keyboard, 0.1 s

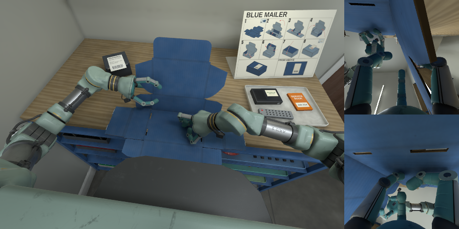R 51 554 332, -57 74 36, -69 -19 -70, 10, tips 0 0 146, 17 9 108, -17 10 108. L -63 473 439, 96 26 -5, -9 48 87, 46, tips 0 28 146, 28 -16 147, -28 -16 147. Base. Head 7 55. Camera 1431, 0 82 57, 100 0 0

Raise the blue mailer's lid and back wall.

R> z14 L> a9 f3 w9 k5 q2 thumb 0 1 0
